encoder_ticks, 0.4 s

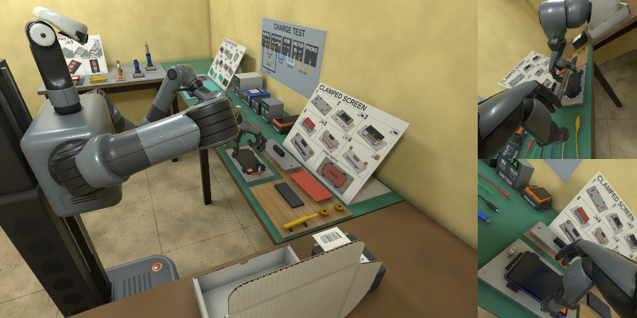R joints 105 41 -99 109 64 -71 97, 577 38 868, 0 -9 -100, 100 0 0, 79, tips 17 -1 123, 28 94 125, 6 94 125, -13 40 67. L joints 18 30 17 129 70 -102 -21, 502 251 920, 18 -13 -97, -57 80 -21, 40, tips 17 -18 123, 26 -75 125, 6 -75 124, -13 -41 67. Torso joints 503. Base. Camera 228 -766 1398, 30 78 -55, 93 -36 0
3243,2515,921,3293,2780,1244,3149,79,17,-1,123,28,94,125,6,94,125,-13,40,67,2251,2395,2243,3519,2844,892,1808,40,17,-18,123,26,-75,125,6,-75,124,-13,-41,67,503,0,0,2048

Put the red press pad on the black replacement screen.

3228,2613,918,3291,2783,1305,3057,79,17,-1,123,28,94,125,6,94,125,-13,40,67,2249,2394,2242,3519,2843,893,1807,40,17,-18,123,26,-75,124,6,-75,124,-13,-41,67,503,0,0,2048
